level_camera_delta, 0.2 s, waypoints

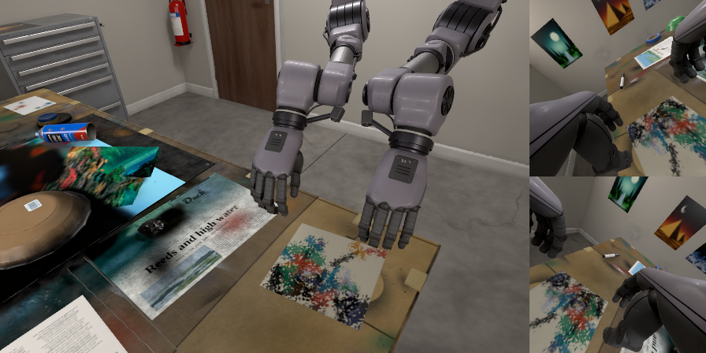R 18 407 501, 4 100 -2, -49 0 -87, 42, tips 15 18 124, 23 75 126, 5 75 125, -13 76 122, -34 76 109. L 162 406 417, -5 100 3, 50 0 87, 41, tips 15 -18 124, 23 -75 126, 5 -75 125, -13 -76 122, -34 -76 110. Base. Camera 552, -4 57 82, 100 6 0

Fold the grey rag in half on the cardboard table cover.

R500521500500500500499t500500500i500500500m500500500r500500500l500499500 L500522500500500500499t500500500i500500500r500500500l500501500 B500500500
